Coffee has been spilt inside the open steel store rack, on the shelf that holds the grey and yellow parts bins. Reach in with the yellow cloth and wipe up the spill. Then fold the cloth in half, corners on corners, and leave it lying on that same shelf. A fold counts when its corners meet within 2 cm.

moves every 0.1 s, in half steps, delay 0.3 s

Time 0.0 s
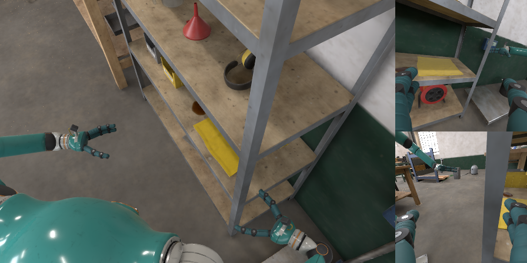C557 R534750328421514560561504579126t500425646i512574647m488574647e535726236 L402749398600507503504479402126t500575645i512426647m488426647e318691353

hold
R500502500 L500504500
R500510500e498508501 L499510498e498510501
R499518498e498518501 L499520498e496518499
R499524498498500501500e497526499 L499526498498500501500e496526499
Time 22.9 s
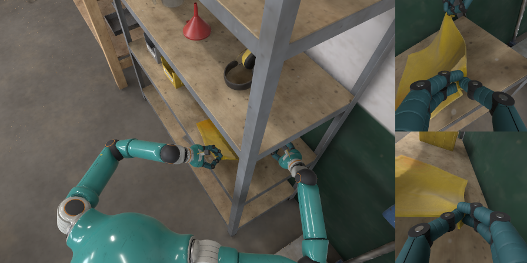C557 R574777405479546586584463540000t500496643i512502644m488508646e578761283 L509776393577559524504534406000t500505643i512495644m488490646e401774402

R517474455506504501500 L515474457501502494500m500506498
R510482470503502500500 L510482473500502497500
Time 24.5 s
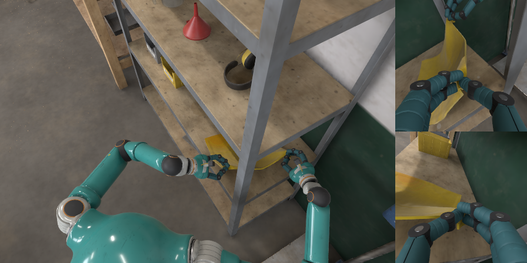C557 R579767391482539590586461534000t500495643i512502644m488508646e574772270 L515766379581554523503535406000t500505643i512495644m488490646e413771399

R483526565490498497500 L482524560487490502500
R484528562490498500500 L483530557487492502500
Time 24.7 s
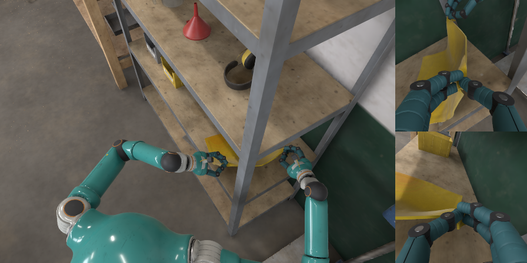C557 R578769396481542589585462536000t500495643i512502644m488508646e575769273 L513768383580555523506531405000t500505643i512495644m488490646e410772400

R486530558490500500500 L484532556488492501500
R489528546492500499500e500442544 L487530547491492502500
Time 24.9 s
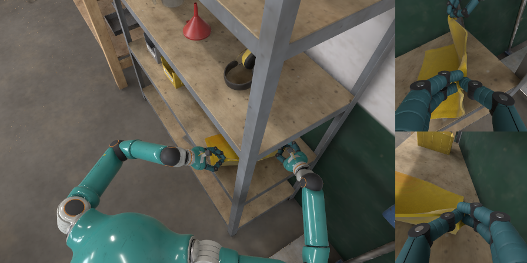C557 R576772403481545587584462538000t500495643i512502644m488508646e577764279 L511771390579557523509526404000t500505643i512495644m488490646e406773401

R492526533494500499500e499442536 L492524536493494500500e480506503
R494524529496502501500e497452532 L493522530494496502500e483504500
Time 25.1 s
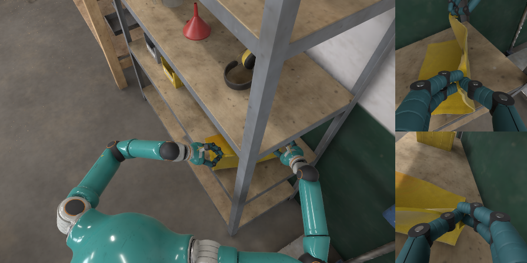C557 R574775410480549585584464540000t500495643i512502644m488508646e578758285 L509774396578559522512522403000t500505643i512495644m488490647e403776401

R496522528496502501500e498476534 L493524530494496502500e484508499
R497522527493502500500e501508532 L493524530494494502500
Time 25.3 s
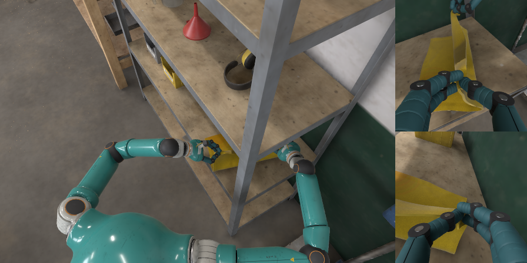C557 R573779415480551584584465541000t500495643i512502644m488508646e578751290 L508777401577560523514519403000t500505643i512495644m488490647e400778401

R495528526493502500500e503536530 L493524530494494502500e494506499
R493528528493502500500 L494524532493496500500
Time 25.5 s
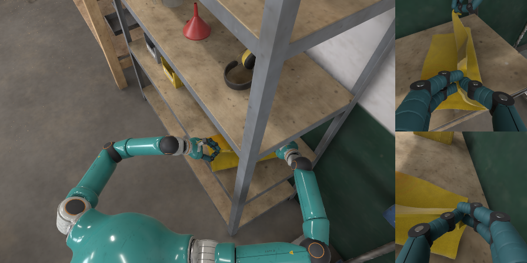C557 R572781417481552583584465541000t500495643i512502644m488508646e578746294 L507779404576561522515517403000t500505643i512495644m488490647e398778401

R492530533493502500500 L492530536493496500500
R491538539491502502500 L489540546491494502500
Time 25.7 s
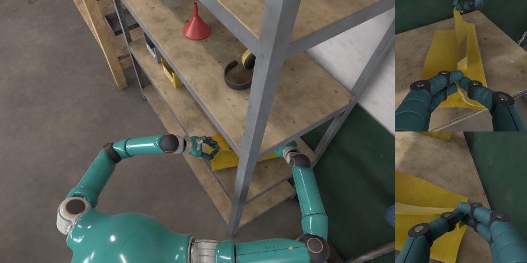C557 R572784421481555582585467542000t500495643i512502644m488508646e578747298 L506783408575562523518514403000t500505643i512495644m488490647e397779401

R491534534 L491532539493494500500
R494520522496500501500 L495522524496496501500
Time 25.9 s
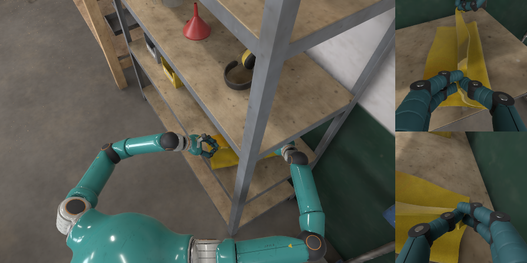C557 R571787424482557580585468542000t500495643i512502644m488508646e578751301 L505785411575563522519512402000t500505643i512495644m488490647e395780401

R498510511 L498510511
hold
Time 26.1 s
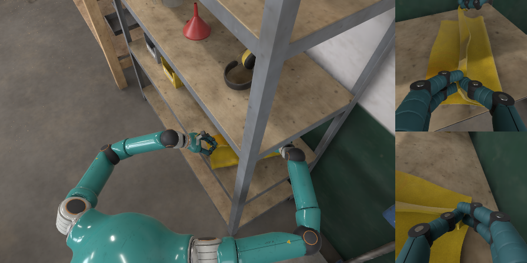C557 R570791428482559579585470543000t500495643i512502644m488508646e578757306 L504790416574564522521509403000t500505643i512495644m488490647e394782401

hold
L500500500
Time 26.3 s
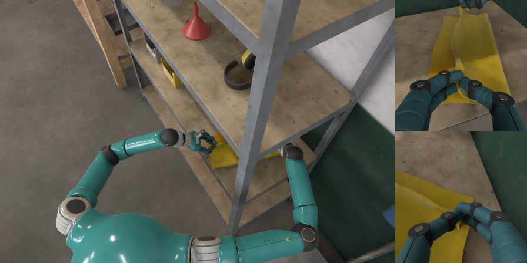C557 R569793430481560578585471543000t500495643i512502644m488508646e577760310 L504792418574564522522507403000t500505643i512495644m488490647e393783400

hold
hold
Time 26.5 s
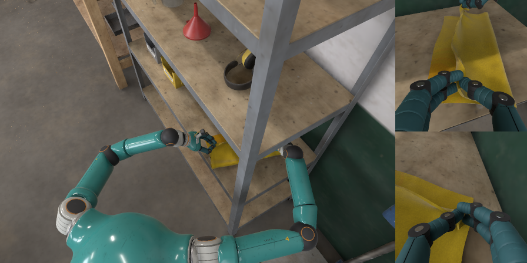C557 R569793430481560578585471543000t500495643i512502644m488508646e577761310 L504792419574564522522507403000t500505643i512495644m488490647e393783400

R498504507497502500500 L498504507498500501500
R495508514 L493508515
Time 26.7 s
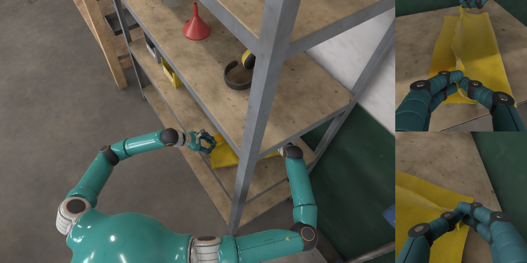C557 R569793430481560578585471543000t500495643i512502644m488508646e577761310 L504792419574564522522508403000t500505643i512495644m488490647e393783400

R492516523494502499500 L488514524498500501500
R490520530490504500500 L484520532498502504500
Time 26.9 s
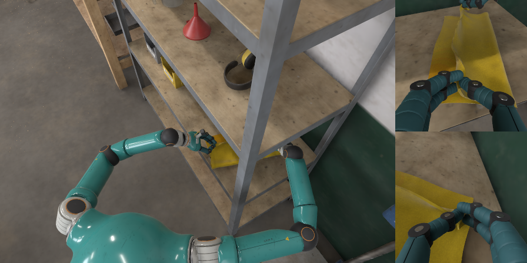C557 R569793430482560578585471543000t500495643i512502644m488508646e577761310 L504792419573564522522508403000t500505643i512495644m488490647e393783400

R489520533490504500500 L482522536
R490518530490504500500 L483520535498502501500
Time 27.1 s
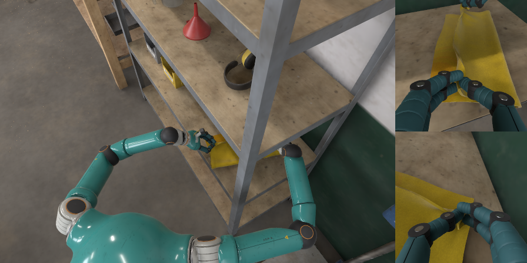C557 R569794432482561577586471543000t500495643i512502644m488508646e576762312 L503793421573565521522507403000t500505643i512495644m488490647e392783400

R492514523492504499500 L488516524498500501500
R495510514m500487494 L492510516498500501500i500501500
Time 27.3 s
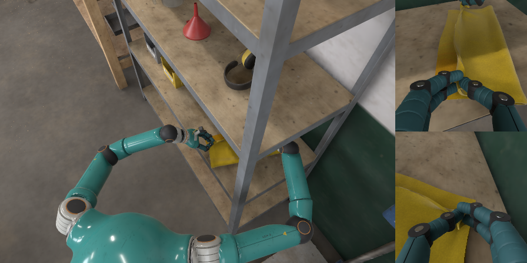C557 R568796435483564575586472543000t500495643i512502644m488508646e575764316 L501795423572566520521507403000t500505643i512495644m488490647e391783400

R499504506t500504497i500500499m500493496 Lt500502500i500497501m500502498
R498502501498500501500t500491501i500512502m500506499 Lt500511502i500488502m500494500
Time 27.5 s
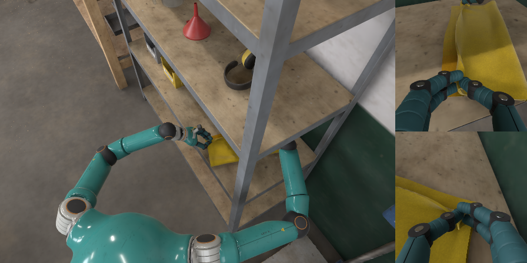C557 R567799439484567572587474543000t500496643i512502644m488508646e573766321 L499798428572567519521506402000t500505643i512495644m488490647e389784400

Rt500482503i500516503m500514501 Lt500518502i500484502m500488500
R500500500500500500500t500480504i500517503m500516501 Lt500517502i500485502m500487501
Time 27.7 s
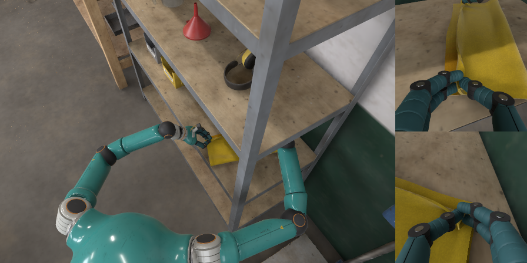C557 R566800440485568572587474542000t500495643i512502644m488508646e572766323 L498798429572567519521506402000t500505643i512495645m488490647e389784400

Ri500513502m500512501 Lt500510501i500490501
Rt500494500m500505500 Li500495500m500496500
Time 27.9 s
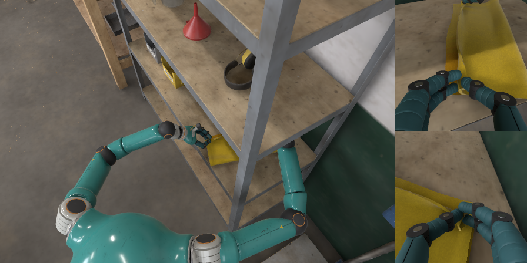C557 R566800440485568571587475542000t500492642i512507644m488510645e572766324 L498798429572567519521506402005t500511644i512490646m488488646e389784400

Rt500499500i500504500 L500500500
hold
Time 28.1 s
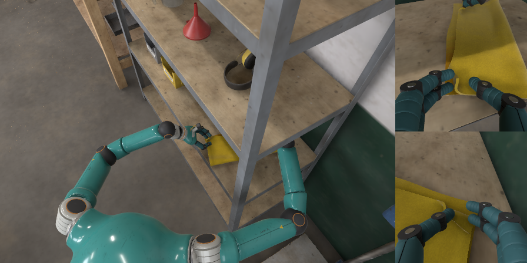C557 R566800440485568571587475542023t500479645i512517646m488520647e572766324 L498798429572567519521506402026t500522645i512480647m488479647e389784400

hold
R500494503t500496500i500504500m500504500 L500502510507506502500
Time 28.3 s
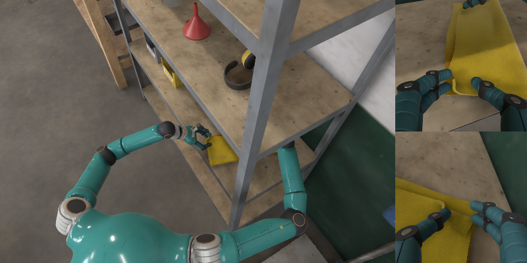C557 R566800440485568571587475542030t500476646i512521647m488523647e572766324 L498798429572567519521506402029t500524646i512478647m488477647e389784400

R500486503 L500504517514512505500
R499478506t500490500i500510500m500510500 L498504524519518506500
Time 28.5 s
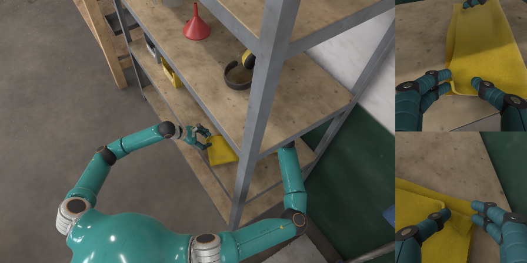C557 R566800440485568572587475542030t500476646i512523647m488523647e572766324 L498798429572567519521506402030t500524646i512477647m488477647e389784400

R499474506i500508500 L497504530521520505500
R498474504m500506500 L495504534520518503500e495484506
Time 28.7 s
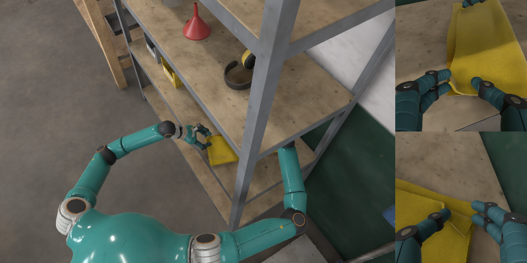C557 R566799440485568571587475542033t500475646i512524647m488524647e572766324 L498799431572567519518509402030t500524646i512477647m488477647e389783401

R500474503 L494504532518516504500
R502476499t500497500i500503500m500503500 L495506524512510503500
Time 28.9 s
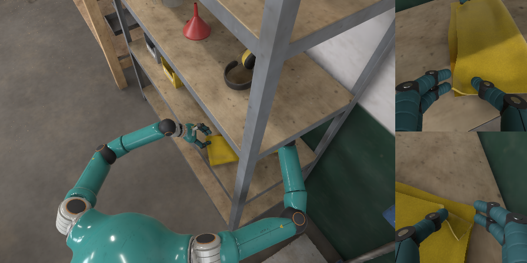C557 R566796441485568572587475542042t500470646i512529647m488529647e572766325 L498799433571567519510517402030t500524646i512477647m488477647e389782401

R502482496 L496508515507506502500
R501486494 L496508508503504500500
